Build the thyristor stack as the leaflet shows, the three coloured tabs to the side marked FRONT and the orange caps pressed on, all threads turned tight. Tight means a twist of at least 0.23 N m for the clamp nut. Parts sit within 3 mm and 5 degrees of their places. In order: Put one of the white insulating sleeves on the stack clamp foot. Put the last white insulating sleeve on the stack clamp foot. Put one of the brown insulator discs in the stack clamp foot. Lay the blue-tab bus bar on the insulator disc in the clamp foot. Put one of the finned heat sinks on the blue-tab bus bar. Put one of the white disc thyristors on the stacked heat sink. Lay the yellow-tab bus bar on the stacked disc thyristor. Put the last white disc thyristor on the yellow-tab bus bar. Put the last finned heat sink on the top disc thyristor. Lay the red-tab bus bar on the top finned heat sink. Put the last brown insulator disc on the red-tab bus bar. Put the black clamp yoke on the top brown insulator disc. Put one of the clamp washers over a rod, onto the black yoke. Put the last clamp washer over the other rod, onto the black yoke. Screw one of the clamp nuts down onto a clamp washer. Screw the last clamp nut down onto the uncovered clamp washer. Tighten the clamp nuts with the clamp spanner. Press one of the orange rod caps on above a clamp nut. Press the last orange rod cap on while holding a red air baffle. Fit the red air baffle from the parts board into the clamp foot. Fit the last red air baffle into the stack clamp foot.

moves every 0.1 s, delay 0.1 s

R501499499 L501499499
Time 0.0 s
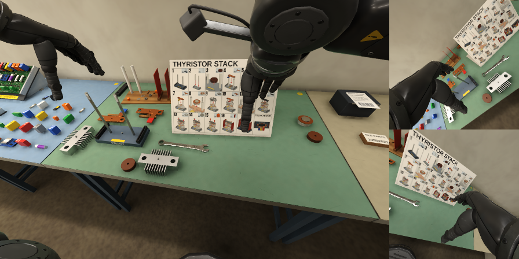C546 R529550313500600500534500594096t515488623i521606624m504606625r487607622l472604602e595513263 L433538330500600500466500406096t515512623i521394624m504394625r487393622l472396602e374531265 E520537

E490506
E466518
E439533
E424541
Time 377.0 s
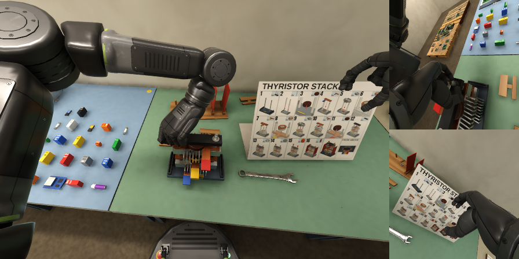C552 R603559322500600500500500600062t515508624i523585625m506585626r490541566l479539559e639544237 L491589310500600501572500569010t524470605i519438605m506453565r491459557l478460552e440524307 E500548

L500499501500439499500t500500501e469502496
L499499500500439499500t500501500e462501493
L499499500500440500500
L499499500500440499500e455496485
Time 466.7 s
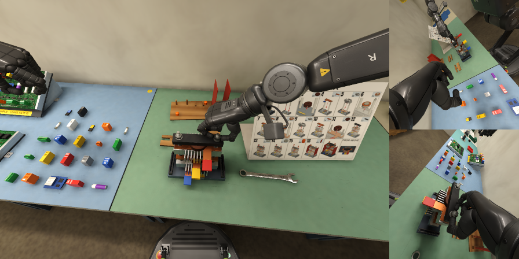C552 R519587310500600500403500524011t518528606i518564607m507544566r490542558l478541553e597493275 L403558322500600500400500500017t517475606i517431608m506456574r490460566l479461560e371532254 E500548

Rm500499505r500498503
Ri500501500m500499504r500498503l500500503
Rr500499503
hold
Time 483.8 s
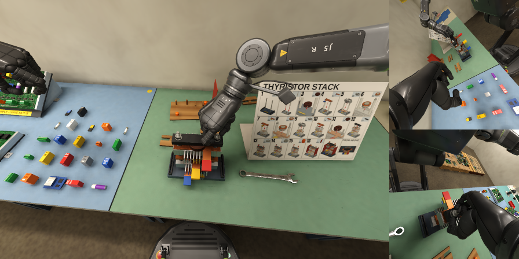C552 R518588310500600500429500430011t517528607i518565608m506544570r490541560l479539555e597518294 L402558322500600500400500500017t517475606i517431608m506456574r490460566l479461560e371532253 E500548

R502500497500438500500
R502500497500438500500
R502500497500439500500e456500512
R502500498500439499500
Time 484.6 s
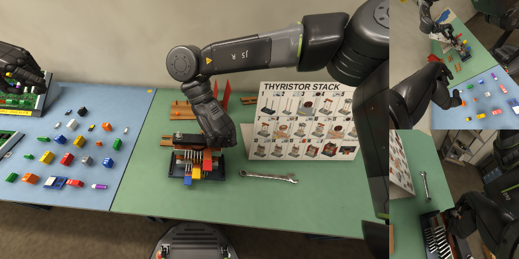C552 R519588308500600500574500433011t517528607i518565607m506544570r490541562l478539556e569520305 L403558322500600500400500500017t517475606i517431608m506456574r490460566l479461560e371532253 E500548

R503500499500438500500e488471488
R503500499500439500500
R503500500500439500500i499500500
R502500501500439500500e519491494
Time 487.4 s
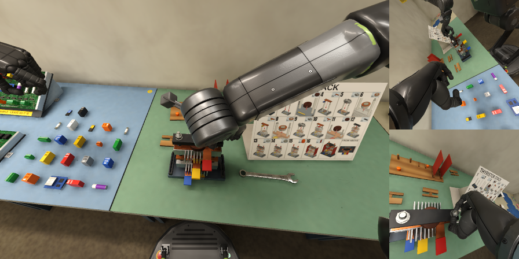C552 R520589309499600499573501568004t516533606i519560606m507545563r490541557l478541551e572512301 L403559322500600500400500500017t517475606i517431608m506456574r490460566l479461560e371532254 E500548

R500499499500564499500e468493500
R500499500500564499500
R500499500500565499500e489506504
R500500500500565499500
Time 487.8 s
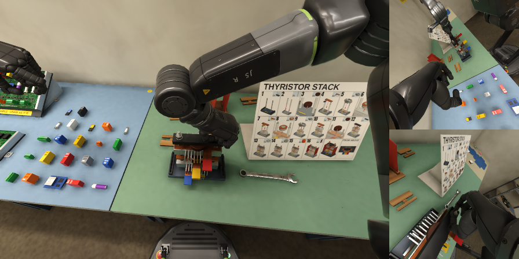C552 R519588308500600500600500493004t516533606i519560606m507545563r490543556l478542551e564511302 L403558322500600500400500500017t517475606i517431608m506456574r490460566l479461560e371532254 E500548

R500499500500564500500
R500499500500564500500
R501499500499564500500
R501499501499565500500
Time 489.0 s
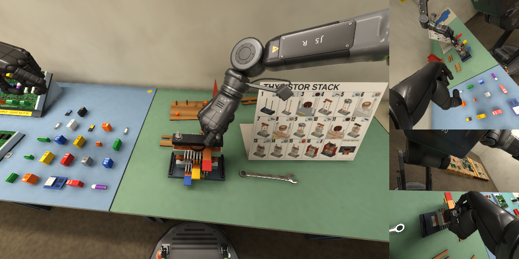C552 R518589310501600499422500437004t517533606i519560606m507545563r490543556l478542551e595510291 L403559322500600500400500500017t517475606i517431608m506456574r490460566l479461560e371532253 E500548

R501500499501561500500
R501499499501550501500t501505498i500496499
R501499499501530501500t500501500i500499500
Rt500499500i500501500
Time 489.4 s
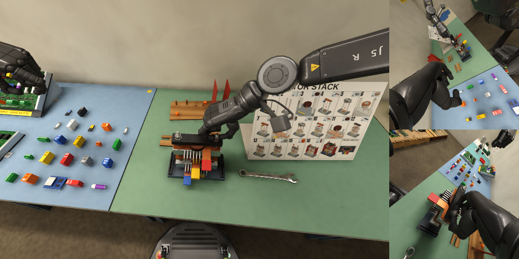C552 R518589310500600499400501509004t516533606i519560606m507545563r490543556l478542551e600500280 L402558322500600500400500500017t517475606i517431608m506456574r490460566l479461560e370532254 E500548

Rt501498500i500502500
Rt501497501i500503500
Rt501497501i499504500
Rt501497501i499505501
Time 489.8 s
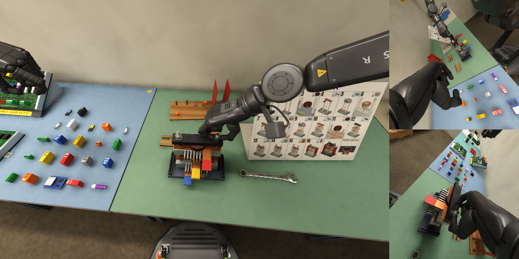C552 R519589310500600499402500520006t516531606i519560606m507545563r490543556l478542551e599496277 L402558322500600500400500500017t517475606i517431608m506456574r490460566l479461560e371532253 E500548

hold
Rt501497501i499506501
Rt501497501
Ri499506501
Ri499507501
Rt500497501
hold
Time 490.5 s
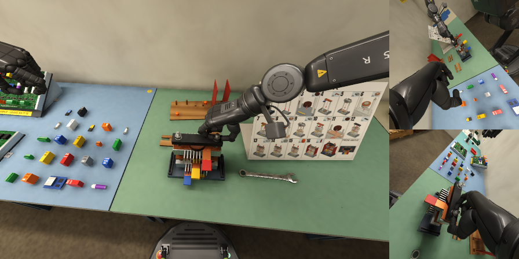C552 R519589310500600499402500520011t517529606i519564606m507545563r490543556l478542551e599496277 L402558322500600500400500500017t517475606i517431608m506456574r490460566l479461560e371532254 E500548

Rt500499501i500499501
R501500500500500500500i501496500
R502500500t500501500
hold
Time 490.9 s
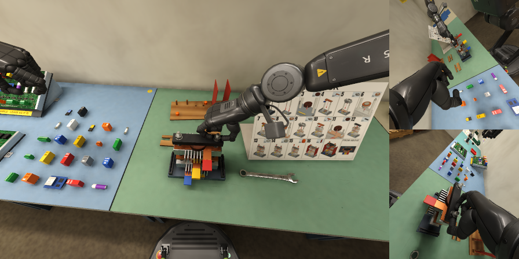C552 R519588310500600500402500520013t517527607i519565607m507545563r490543556l478542551e599496277 L403558322500600500400500500017t517475606i517431608m506456574r490460566l479461560e371532254 E500548

Rt499501500i500499500
Rt499502500
hold
R501500499500497500500
R501500499500490500500
R501500499500476500500
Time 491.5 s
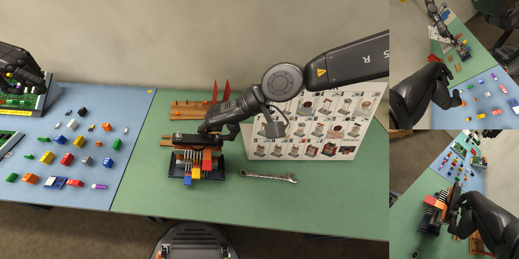C552 R519588310500600500402500517010t516529606i519564607m507545563r490543556l478542551e600498278 L403558322500600500400500500017t517475606i517431608m506456574r490460566l479461560e371532254 E500548

R500500499500459500500
R500500500500445500500
R500500500500439500500
R500500499499437501500
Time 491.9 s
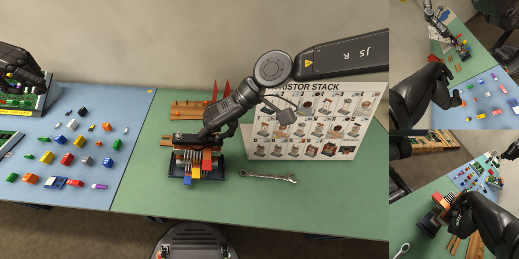C552 R518589310501600500407501463009t516530606i519564607m507545563r490543556l478542551e601514289 L403558322500600500400500500017t517475606i517431608m506456574r490460566l479461560e371532254 E500548

R500500497499437501500
R500500497499436500500
R500500497500437500500t500499501e450506524
R500500497500437500500
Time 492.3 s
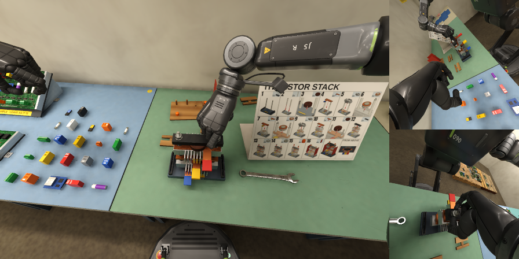C552 R519589309500600500454500411009t516530606i519564607m507545563r490543556l478542551e592520298 L402559322500600500400500500017t517475606i517431608m506456574r490460566l479461560e371532253 E500548

R501500497500437500500
R501500497500437499500
R502500498500437499500
R502500498501437499500e469494503
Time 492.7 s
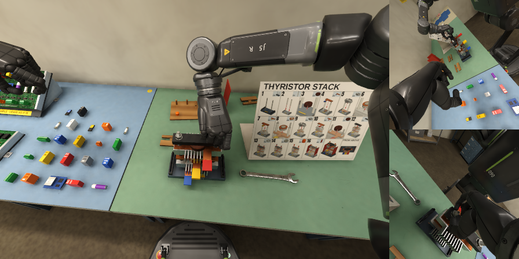C552 R519588309499600499534500406010t516529606i519564607m507545563r490543556l478542551e575521304 L403558322500600500400500500017t517475606i517431608m506456574r490460566l479461560e371532253 E500548

R502500498501436500500e473485498
R502500498501437500500e478476493
R502500498501437499500e482471489
R502500499500437499500e494474489
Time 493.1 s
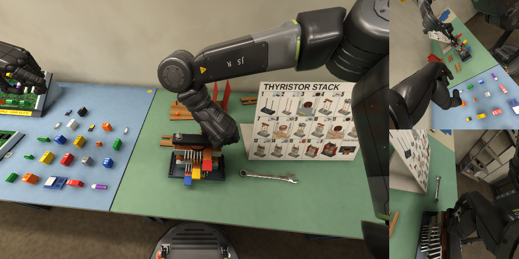C552 R519589309499600500595501470010t517529606i519564607m507545563r490543556l478542551e565514303 L403559322500600500400500500017t517475606i517431608m506456574r490460566l479461560e371532253 E500548

R503500499500437499500
R503500500500437500500t499499501e517488492
R503500500500437500500
R502500500500438500500
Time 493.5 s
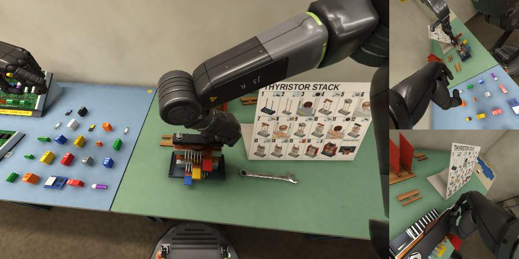C552 R520588309500600500586500551010t517529606i519564607m507545563r490543556l478542551e571509299 L403559322500600500400500500017t517475606i517431608m506456574r490460566l479461560e371532254 E500548

R502500499500438500500
R502500500500438501500t499499500
R502500500500438500500t499499500
R501500501500438500500t501504500i499497501m500499512r500497510l501497509
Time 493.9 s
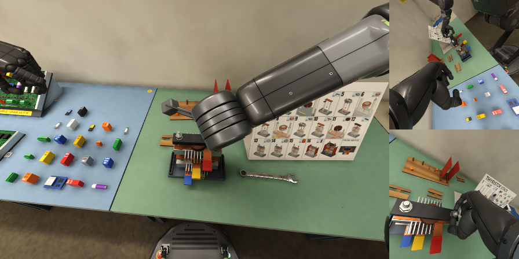C552 R520588309500600499532500595010t516529606i519564607m507545563r490543556l478542551e584510296 L403558322500600500400500500017t517475606i517431608m506456574r490460566l479461560e371532254 E500548

R500500501500439501500
R500500501500447501500i500496501e550515473
R501500501500469501500t501500499i500500501
R501500500500495501500t501503498i501497498m500500499r500500499l500500499e503493494
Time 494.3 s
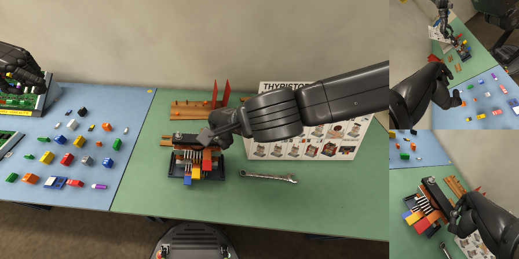C552 R519588310501600500456500590006t517531607i518561607m507544574r490540565l479539559e606517287 L403558322500600500400500500017t517475606i517431608m506456574r490460566l479461560e371532254 E500548

R501501499499522501500t501506496i501494496m500500497r500500497l500500497
R501501499499541500500t500508496i501493496l501500497e461480518
R501500498500554500500t500509497i501491497m500500497r500500497l501501497
R501500499500560500500m500500497r500500497l501501497
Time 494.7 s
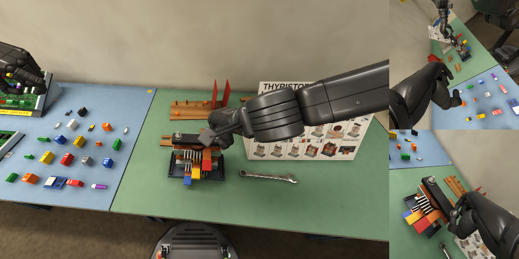C552 R520589310500600499478501598006t517532606i518562607m507544572r490540563l479539557e597511291 L402558322500600500400500500017t517475606i517431608m506456574r490460566l479461560e371532254 E500548

R501500499500564500500m500500497e433486522
R502501499500566500500i502491496m500500497r500500497l500500498
R501500498500566499500t503509496m500500497r500501497l500500498
R501501498500565499500e453503511
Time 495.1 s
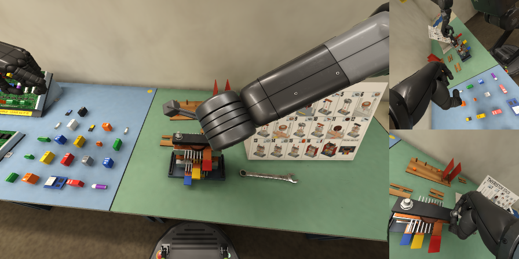C552 R520589309499600500556501583005t515532607i518560607m507544568r490540560l479540554e575508298 L403559322500600500400500500017t517475606i517431608m506456574r490460566l479461560e371532254 E500548

R500501499500565499500m500500497r500501498l500501498
R500501499500565499500
R500501499500566500500m500500497r499501499
R500501499500565500500e491510506
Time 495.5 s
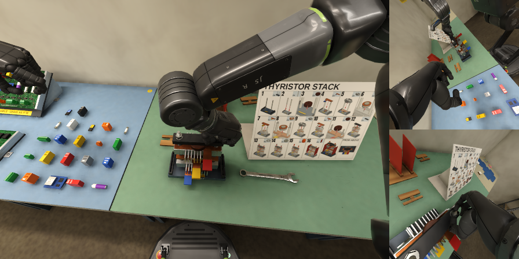C552 R520588309500600500599499514005t515532607i519560607m507544565r491541557l479541552e564510301 L403558322500600500400500500017t517475606i517431608m506456574r490460566l479461560e371532254 E500548

R500501500499565500500m500501498r499501499l500501499
R500500500499565501500
R500500501500565501500
R500500501500566500500
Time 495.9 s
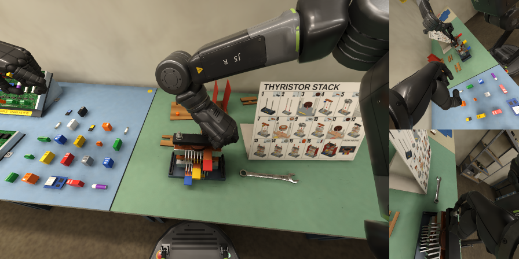C552 R519588308500600500577500436006t515532607i519560608m507545563r490542556l478542551e567514302 L403558322500600500400500500017t517475606i517431608m506456574r490460566l479461560e372532254 E500548

R500500501500566500500
R501500501500566500500
R501500501500565501500
R501500501500565501500
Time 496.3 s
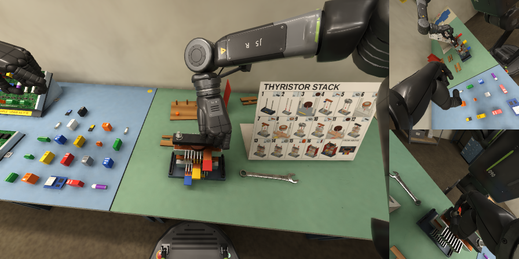C552 R519588309501600500514500401006t515532607i519561608m507545563r490542556l478542551e576515301 L403558322500600500400500500017t517475606i517431608m506456574r490460566l479461560e371532253 E500548

R501500501500566501500e546490478
R501500501500567501500
R502500502500567501500
R502500502500564501500t505507497i501493497r500501500e539487468
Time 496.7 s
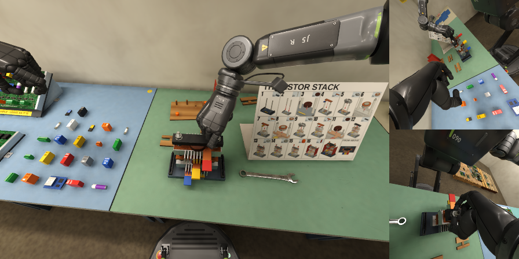C552 R518589309501600500429501430006t514532607i519561607m507545563r490542556l478542551e595510291 L403559322500600500400500500017t517475606i517431608m506456574r490460566l479461560e371532253 E500548

R502500501500547501500t502503499i500497499
R501500500500524501500t500499500i499500500r500499500
Ri499501500r500499500
Rt501498500i500502500
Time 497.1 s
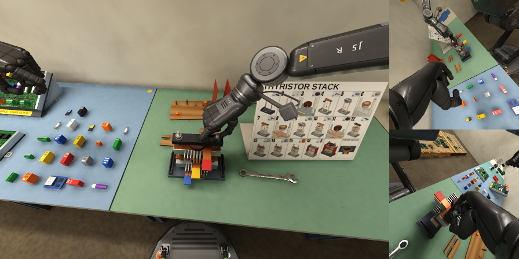C552 R519588310500600500404500473006t514532607i519561608m507545563r490542556l478542551e601507285 L403558322500600500400500500017t517475606i517431608m506456574r490460566l479461560e371532254 E500548

R501500501t500497501i500503500
Rt500496501i500503500
Ri500503500
Rt500497500
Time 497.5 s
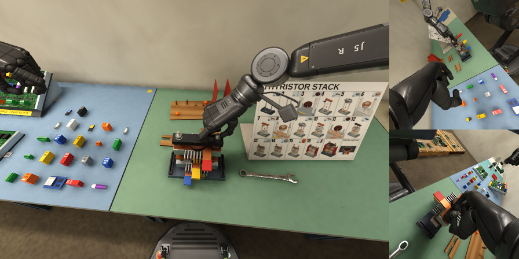C552 R519588310501600500403500474009t514530607i519564607m507545563r490541556l478542551e602507285 L403558322500600500400500500017t517475606i517431608m506456574r490460566l479461560e371532253 E500548

Rt501497500
hold
Ri500500501
Rt503499500i498500500m500499512r500499510l501497509
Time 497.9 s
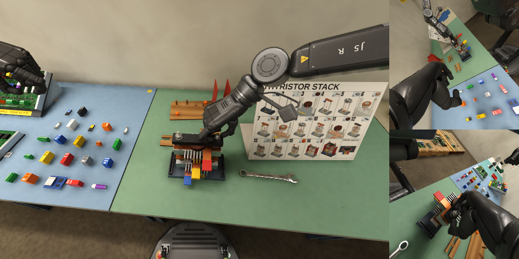C552 R519588310500600500403500475013t514527606i519565607m507545563r490541556l478542551e602507285 L403558322500600500400500500017t517475606i517431608m506456574r490460566l479461560e371532254 E500548

Rt503503499i499498499m500499511r500499509l501497508
Rt503507498i500495498m500499506r500500504l500499504
Rt502508498i501494498m500500497r500500497l500501498
Rt500499501i499502502m499500502r500500502l500500501
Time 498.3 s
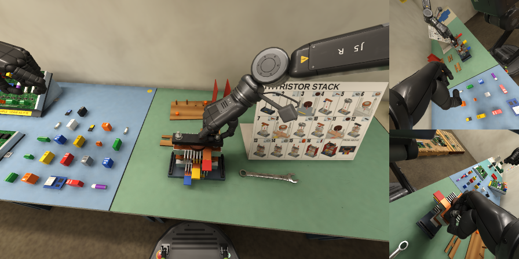C552 R519589310500600500403500475007t517531605i518562606m507544571r490541562l478540557e602507285 L403558322500600500400500500017t517475606i517431608m506456574r490460566l479461560e371532253 E500548

Ri499504502r500499503
R501498499500498500500t499493502i498508502r500500504
R500498499500494500500t500494501i499508501
R500497499500485500500t500497500i499507501l500500501
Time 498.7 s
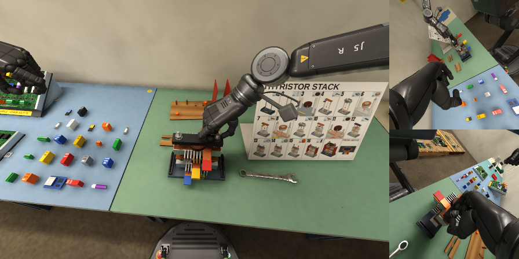C552 R519588310500600500404500472016t517525607i517569608m506544574r490540566l479539559e602507285 L403558322500600500400500500017t517475606i517431608m506456574r490460566l479461560e371532254 E500548

R500498499500469500500
R500499499500456501500i500499500
R500500499500449501500
R500499498500448500500i500497499
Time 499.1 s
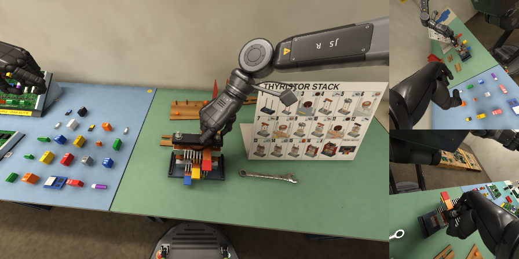C552 R518588310500600500423500436018t517525606i517571608m506544574r490540566l478539560e598512291 L402558322500600500400500500017t517475606i517431608m506456574r490460566l479461560e371532253 E500548

R501499497500447500500
R501499497500447500500
R501499497500448500500i500499500
R501500498498453500500t500499500
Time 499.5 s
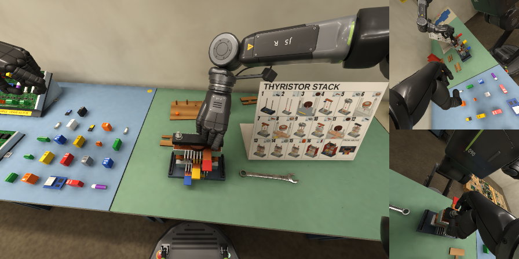C552 R518588309499600500482500402017t517525606i517570608m506544574r490540566l478539560e586518299 L403558322500600500400500500017t517475606i517431608m506456574r490460566l479461560e371532253 E500548

R501501499494465499500t500503499i501496499m501500499r500500499l501500499
R501502499492479498500t500501500i500499500m501500500r500500501l501500500e476507508
R501501499494491498500t501505499i501495499m500500498r500500499l500500499
R501500499497497499500t500499500i500500501m500500501r500500501l500500501
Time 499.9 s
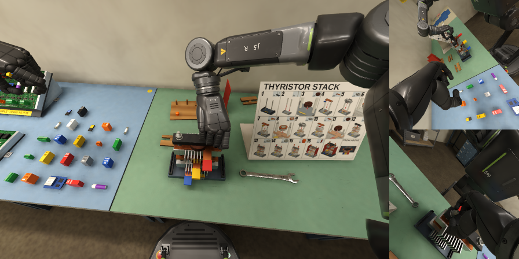C552 R518588309502600493524492403014t517526606i517567607m507544574r490540566l479539559e575521304 L403558322500600500400500500017t517475606i517431608m506456574r490460566l479461560e371532253 E500548

Rt500500501
Rt500502501i500497501m500500501
Rt500503501i500495500
R501500499t500504501l500500499
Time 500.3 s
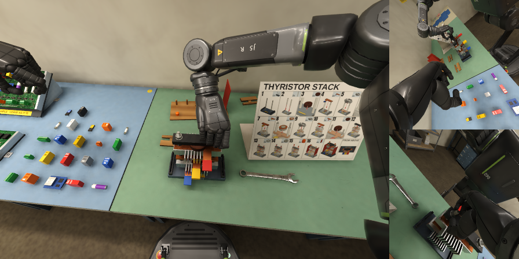C552 R518588309502600491525491404010t517529606i518564608m506544574r490540567l479539560e573521304 L403558322500600500400500500017t517475606i517431608m506456574r490460566l479461560e371532253 E500548

Rt500504501i500495500
Ri500499500
Rt500502500
Rt500503500
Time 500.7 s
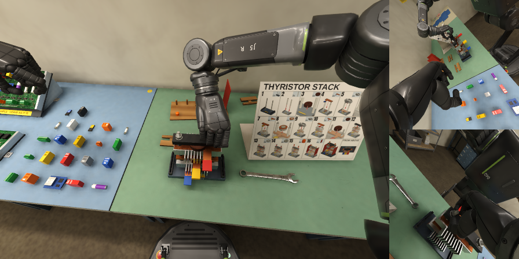C552 R518588309502600491525491404006t517532606i518562609m506543574r490540567l478539559e573521304 L403558322500600500400500500017t517475606i517431608m506456574r490460566l479461560e371532253 E500548

Rt501502498i501494497r500500499
Rt501508496i502488494m500500497r500500497l501501498
Rt502514492i503483490
R502500499500502500500t502515492m500500497r500500497l501501497
R502500500500508500500t502516492i503482490m500500497r500500497
R502500500500513500500t502516492m500500497r500500497l500500498
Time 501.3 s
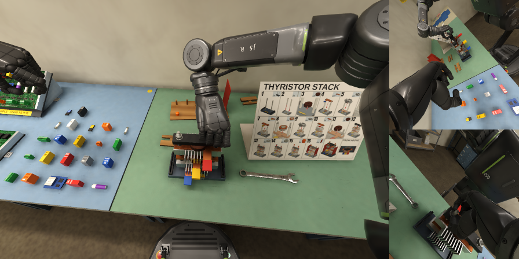C552 R518588309502600491524491403004t518532606i523560608m506544571r490540564l479540557e573521305 L403558322500600500400500500017t517475606i517431608m506456574r490460566l479461560e371532253 E500548

R502500500500517500500m500500497r500500497l500500498
R501501500500518500500m500500497r500500497l500500498
R501501500500518500500
R501501500500517500500t505516491m500500497r500501497l500501498
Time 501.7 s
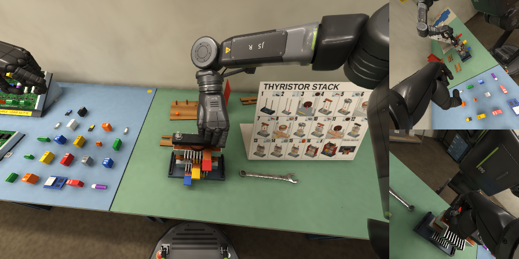C552 R518588309501600491503491400004t515533606i518560608m506544567r490540560l479540554e578521303 L403558322500600500400500500017t517475606i517431608m506456574r490460566l479461560e371532254 E500548

R501501500500517500500
R502501500500518500500m500500497r500501498l500501498
R502501500500518501500
R502501500500518501500m500501498r500501499
